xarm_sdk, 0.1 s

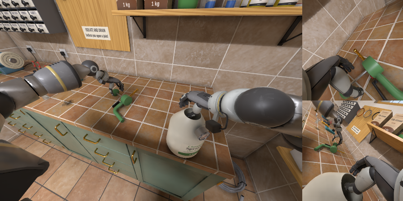R 517 -9 179, 23 23 -95, 68 66 33, 28, tips 12 19 105, 18 60 105, 3 60 105, -10 60 102, -23 62 91. L 655 393 82, 0 0 -100, -91 41 0, 53, tips 12 -7 104, 18 -72 105, 3 -72 105, -10 -72 102, -23 -73 92. Camera 225 27 442, 73 24 -64, 32 -95 0
right.set_servo_cartesian([517.0, -9.5, 179.4, 161.0, 0.1, 134.0])
right.set_gripper_position(293)
right.move_thumb(12.2, 19.3, 104.5)
right.move_index(17.6, 59.6, 105.1)
right.move_middle(3.4, 59.8, 105.1)
right.move_ring(-10.4, 60.4, 102.3)
right.move_little(-23.0, 62.1, 91.5)
left.set_servo_cartesian([655.0, 393.5, 81.9, 179.9, -0.1, -114.4])
left.set_gripper_position(556)
left.move_thumb(12.3, -6.8, 104.4)
left.move_index(17.6, -72.0, 105.3)
left.move_middle(3.4, -72.2, 105.0)
left.move_ring(-10.4, -72.3, 102.1)
left.move_little(-22.8, -73.0, 92.3)

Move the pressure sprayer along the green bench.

right.set_servo_cartesian([517.2, -8.5, 177.4, 161.0, 0.0, 134.0])
right.set_gripper_position(296)
right.move_thumb(12.3, 19.0, 104.6)
right.move_index(17.6, 59.8, 105.1)
right.move_middle(3.4, 59.3, 105.1)
right.move_little(-23.0, 62.0, 91.5)
left.set_servo_cartesian([654.8, 393.6, 82.0, 179.9, -0.1, -114.4])
left.set_gripper_position(554)
left.move_thumb(13.0, -6.6, 103.9)
left.move_index(17.6, -71.6, 105.3)
left.move_middle(3.5, -72.4, 105.0)
left.move_ring(-10.4, -72.1, 102.1)
left.move_little(-23.3, -73.8, 92.1)
